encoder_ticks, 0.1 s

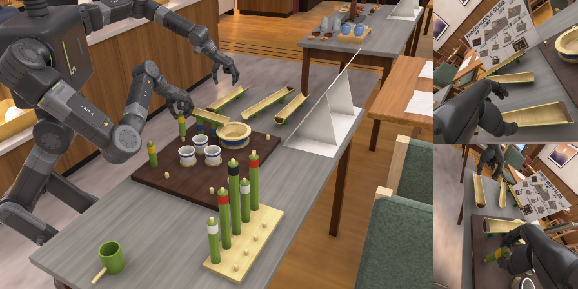R joints 42 6 -70 109 12 -94 56, 371 96 133, 0 0 -100, 94 35 0, 19, tips 16 30 124, 24 62 126, 6 64 125, -10 43 56, -22 42 51. L joints 91 63 -114 88 76 -31 22, 539 377 137, 0 0 -100, -98 21 0, 60, tips 15 -9 125, 23 -84 125, 7 -85 126, -10 -40 66, -21 -39 59. Torso joints 326. Base. Camera 566 -1156 801, -5 84 -54, 100 1 -6
2530,2116,1253,3291,2184,981,2685,19,16,30,124,24,62,126,6,64,125,-10,43,56,-22,42,51,3079,2768,757,3048,2910,1700,2304,60,15,-9,125,23,-84,125,7,-85,126,-10,-40,66,-21,-39,59,326,0,0,2048

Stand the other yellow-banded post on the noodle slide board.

2524,2119,1241,3301,2162,985,2693,4,17,41,121,23,56,124,6,59,123,-10,44,55,-21,41,52,3079,2768,757,3048,2910,1700,2304,60,15,-9,125,23,-84,125,7,-85,126,-10,-40,66,-21,-39,59,326,0,0,2048
